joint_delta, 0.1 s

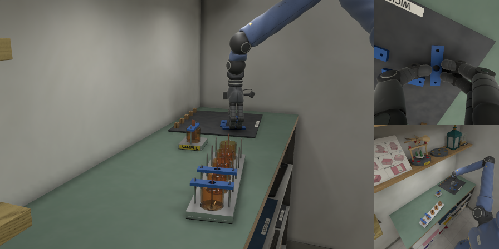R joints 33 130 -73 110 -49 20 19, 197 -894 15, 0 1 -100, 43 90 1, 18, tips 0 -21 158, 15 19 160, -15 19 160. Torso joints 530. Base. Camera 1081 323 415, -46 -85 -25, -88 47 0

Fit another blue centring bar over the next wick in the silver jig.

R500500500500500500500485t500504498i500496499m500496499 B500500500
